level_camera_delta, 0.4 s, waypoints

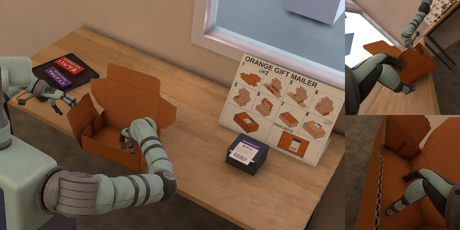R -90 1311 1327, -1 100 3, -50 -3 87, 81, tips 13 -11 103, 18 88 105, 3 91 105. L -322 1217 1413, 49 87 -10, -85 50 17, 52, tips 13 -7 104, 18 -71 105, 3 -71 105. Base. Camera 1323, 4 65 76, 100 -6 0

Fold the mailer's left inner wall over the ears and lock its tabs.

R500510499498500500500t501502501i500502500m500501501 L553485482500513500501t500500500i500500500m501499501 B500500500
